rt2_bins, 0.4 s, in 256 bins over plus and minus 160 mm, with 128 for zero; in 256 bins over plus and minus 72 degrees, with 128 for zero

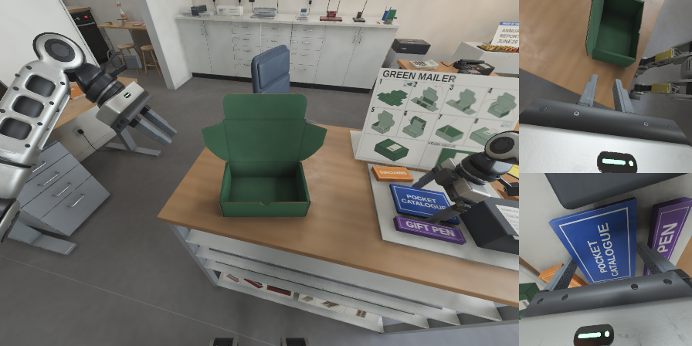R 422 -474 884, 5 20 -98, -97 24 0, 110. L 491 223 1061, -1 -62 -79, -100 0 2, 29. Base. Head 0 47. Camera 120 0 1327, 68 0 -73, 0 -100 0

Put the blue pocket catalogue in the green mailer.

0 128 128 128 128 128 128 36 128 128 128 128 128 128 188 128 128 128 128 128
